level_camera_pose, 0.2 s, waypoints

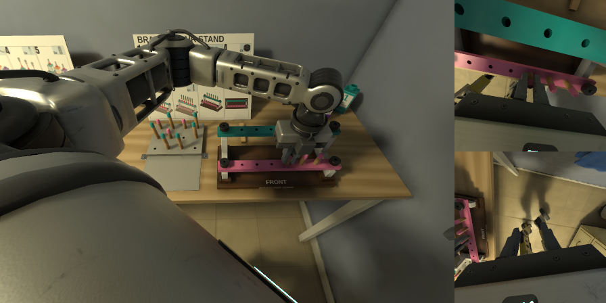R 334 260 32, 0 100 0, 42 0 -91, 42. L 169 386 271, 0 100 0, 100 0 2, 12. Base. Head 37 53. Camera 491, 0 79 61, 100 0 0
R583565258500600500542500409042 L542597318500600500600500502012 B500500500 E500500

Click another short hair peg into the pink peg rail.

L542597318500600500600500502027 E499499
